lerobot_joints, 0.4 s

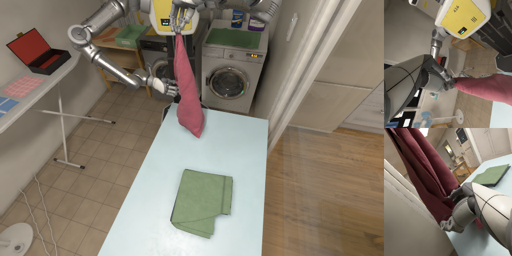R joints 69 50 -104 103 -114 -21 -98, 463 31 271, -39 86 -34, 91 41 0, 44, tips 14 21 134, 25 81 135, 6 81 135, -11 81 131. L joints 82 53 -36 101 136 -88 -73, 544 69 627, 18 -39 -90, 81 58 -9, 0, tips 18 -49 134, 27 -57 137, 5 -48 132, -11 -51 131. Torso joints 884. Base. Camera 1324 158 986, -60 -4 -80, -2 100 -4
{"right_j1.pos": 68.6, "right_j2.pos": 50.5, "right_j3.pos": -103.7, "right_j4.pos": 102.7, "right_j5.pos": -114.5, "right_j6.pos": -20.7, "right_j7.pos": -98.2, "right_grip.pos": 42, "right_thumb_x.pos": 13.7, "right_thumb_y.pos": 20.6, "right_thumb_z.pos": 133.8, "right_index_x.pos": 25.0, "right_index_y.pos": 80.8, "right_index_z.pos": 135.0, "right_middle_x.pos": 6.2, "right_middle_y.pos": 80.9, "right_middle_z.pos": 135.2, "right_ring_x.pos": -10.9, "right_ring_y.pos": 81.4, "right_ring_z.pos": 131.1, "left_j1.pos": 82.0, "left_j2.pos": 53.2, "left_j3.pos": -36.2, "left_j4.pos": 100.5, "left_j5.pos": 136.0, "left_j6.pos": -87.9, "left_j7.pos": -73.5, "left_grip.pos": 0, "left_thumb_x.pos": 18.3, "left_thumb_y.pos": -48.7, "left_thumb_z.pos": 133.7, "left_index_x.pos": 27.2, "left_index_y.pos": -57.3, "left_index_z.pos": 136.7, "left_middle_x.pos": 5.0, "left_middle_y.pos": -48.0, "left_middle_z.pos": 131.8, "left_ring_x.pos": -10.9, "left_ring_y.pos": -50.8, "left_ring_z.pos": 131.4, "t1.pos": 883.6, "forward.pos": 0.0, "left.pos": 0.0, "turn_left.pos": 0.0}

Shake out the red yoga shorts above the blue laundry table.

{"right_j1.pos": 68.5, "right_j2.pos": 50.2, "right_j3.pos": -103.1, "right_j4.pos": 102.8, "right_j5.pos": -114.0, "right_j6.pos": -20.1, "right_j7.pos": -98.6, "right_grip.pos": 31, "right_thumb_x.pos": 15.0, "right_thumb_y.pos": 25.3, "right_thumb_z.pos": 133.8, "right_index_x.pos": 25.0, "right_index_y.pos": 74.0, "right_index_z.pos": 135.0, "right_middle_x.pos": 6.1, "right_middle_y.pos": 72.4, "right_middle_z.pos": 135.2, "right_ring_x.pos": -10.9, "right_ring_y.pos": 72.9, "right_ring_z.pos": 131.1, "left_j1.pos": 82.1, "left_j2.pos": 53.2, "left_j3.pos": -36.2, "left_j4.pos": 100.5, "left_j5.pos": 136.1, "left_j6.pos": -87.9, "left_j7.pos": -73.5, "left_grip.pos": 0, "left_thumb_x.pos": 22.2, "left_thumb_y.pos": -81.4, "left_thumb_z.pos": 115.8, "left_index_x.pos": 18.9, "left_index_y.pos": -31.5, "left_index_z.pos": 124.6, "left_middle_x.pos": 5.2, "left_middle_y.pos": -44.9, "left_middle_z.pos": 130.0, "left_ring_x.pos": -10.9, "left_ring_y.pos": -51.7, "left_ring_z.pos": 131.4, "t1.pos": 883.7, "forward.pos": 0.0, "left.pos": 0.2, "turn_left.pos": 0.0}
